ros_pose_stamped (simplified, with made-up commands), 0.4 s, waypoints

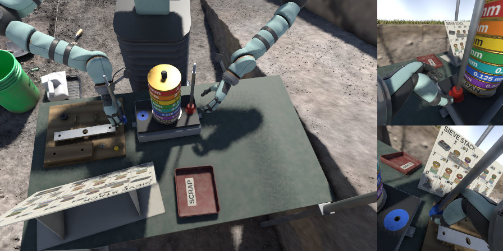R 477 -106 834, 3 27 -96, 100 -10 0, 20, tips 13 23 104, 18 56 105, 4 56 105. L 417 196 852, -3 -71 -71, -100 4 0, 49, tips 12 -9 104, 18 -71 105, 3 -70 105. Base. Camera 900 89 1587, -46 6 -89, 4 100 4
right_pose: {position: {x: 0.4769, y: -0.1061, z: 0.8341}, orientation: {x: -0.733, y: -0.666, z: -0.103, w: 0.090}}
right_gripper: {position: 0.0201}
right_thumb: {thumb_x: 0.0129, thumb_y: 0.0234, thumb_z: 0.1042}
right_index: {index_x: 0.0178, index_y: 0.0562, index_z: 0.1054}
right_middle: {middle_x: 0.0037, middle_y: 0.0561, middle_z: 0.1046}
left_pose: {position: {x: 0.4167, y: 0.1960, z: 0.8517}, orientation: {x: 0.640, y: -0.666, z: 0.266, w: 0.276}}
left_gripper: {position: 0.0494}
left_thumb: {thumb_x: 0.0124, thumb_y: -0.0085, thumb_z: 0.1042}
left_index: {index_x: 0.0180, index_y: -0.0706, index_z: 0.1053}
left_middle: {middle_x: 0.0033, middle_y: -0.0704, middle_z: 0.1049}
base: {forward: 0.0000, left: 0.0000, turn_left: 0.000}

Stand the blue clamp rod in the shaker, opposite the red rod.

right_pose: {position: {x: 0.4425, y: -0.0427, z: 0.8390}, orientation: {x: -0.654, y: -0.744, z: -0.090, w: 0.100}}
right_gripper: {position: 0.0052}
right_thumb: {thumb_x: 0.0164, thumb_y: 0.0472, thumb_z: 0.0952}
right_index: {index_x: 0.0167, index_y: 0.0383, index_z: 0.0985}
right_middle: {middle_x: 0.0040, middle_y: 0.0502, middle_z: 0.1026}
left_pose: {position: {x: 0.4166, y: 0.1961, z: 0.8514}, orientation: {x: 0.640, y: -0.666, z: 0.266, w: 0.276}}
left_gripper: {position: 0.0496}
left_thumb: {thumb_x: 0.0125, thumb_y: -0.0087, thumb_z: 0.1042}
left_index: {index_x: 0.0172, index_y: -0.0706, index_z: 0.1053}
left_middle: {middle_x: 0.0034, middle_y: -0.0703, middle_z: 0.1050}
base: {forward: 0.0000, left: 0.0001, turn_left: 0.000}
